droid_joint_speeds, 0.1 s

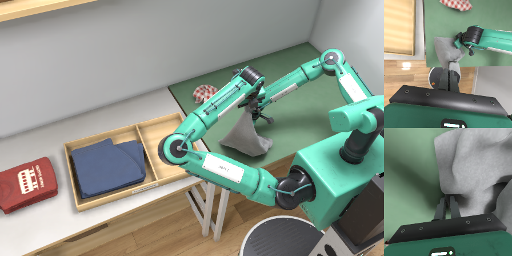R joints 107 5 -128 92 -71 54 34, 555 23 794, 0 1 -100, -66 75 0, 12. L joints 125 51 -89 122 118 -87 68, 437 162 1142, 16 -20 -97, -13 -97 18, 2. Torso joints 549. Base. Camera -319 820 2166, 57 -30 -76, -45 -89 3

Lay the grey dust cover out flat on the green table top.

[0.00, 0.00, 0.01, 0.02, 0.00, -0.01, 0.04, 0.92, 0.00, 0.00, 0.00, 0.00, 0.00, 0.00, 0.00, 0.98, 0.000, 0.000, 0.000, 0.00]
